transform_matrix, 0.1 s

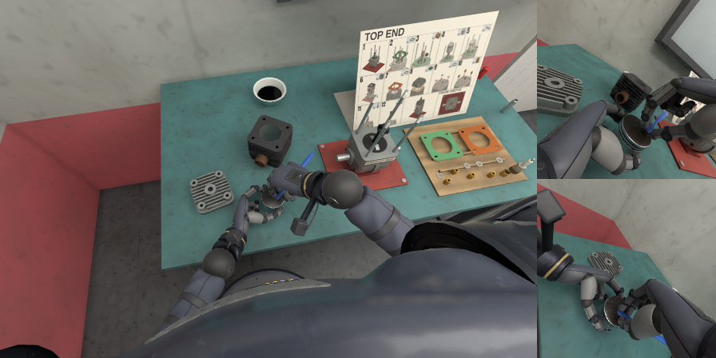R 355 -118 79, 9 6 -99, 82 57 11, 6, tips 14 38 124, 24 58 125, 6 59 125, -10 43 56, -22 42 51. L 363 -99 31, 17 -93 -33, -98 -18 0, 56, tips 14 -11 124, 24 -81 125, 6 -82 125, -10 -43 56, -22 -42 51. Base. Head -16 63. Camera 110 -17 688, 43 -12 -89, -27 -96 0
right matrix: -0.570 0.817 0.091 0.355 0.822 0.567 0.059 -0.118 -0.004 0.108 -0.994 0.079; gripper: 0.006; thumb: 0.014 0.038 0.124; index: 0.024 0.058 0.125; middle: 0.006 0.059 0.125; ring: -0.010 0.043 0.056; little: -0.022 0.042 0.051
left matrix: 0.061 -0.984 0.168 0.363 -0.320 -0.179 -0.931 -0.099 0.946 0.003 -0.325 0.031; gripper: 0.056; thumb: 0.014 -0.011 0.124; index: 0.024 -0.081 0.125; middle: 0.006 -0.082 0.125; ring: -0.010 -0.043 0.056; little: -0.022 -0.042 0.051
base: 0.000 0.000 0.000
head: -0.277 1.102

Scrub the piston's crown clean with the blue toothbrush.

right matrix: -0.570 0.818 0.084 0.355 0.822 0.566 0.060 -0.118 0.001 0.104 -0.995 0.077; gripper: 0.000; thumb: 0.017 0.057 0.116; index: 0.022 0.048 0.121; middle: 0.006 0.050 0.121; ring: -0.011 0.043 0.055
left matrix: 0.060 -0.984 0.168 0.363 -0.319 -0.178 -0.931 -0.099 0.946 0.002 -0.325 0.031; gripper: 0.041; thumb: 0.016 -0.043 0.117; index: 0.023 -0.065 0.123; middle: 0.005 -0.064 0.121
head: -0.278 1.102
